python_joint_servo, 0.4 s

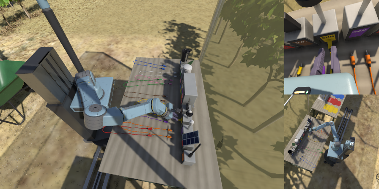R joints 67 75 71 103 61 -46 86, 669 -249 66, 75 -13 -65, -16 -99 1, 19. Torso joints 520. Camera 492 -643 812, -4 63 -77, 100 0 -6
arm.servo_j([1.174, 1.311, 1.234, 1.806, 1.058, -0.806, 1.497])
arm.gripper.move(0.019)
torso.move(0.520)

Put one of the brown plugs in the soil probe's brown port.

arm.servo_j([1.141, 1.296, 1.281, 2.048, 1.028, -1.088, 1.818])
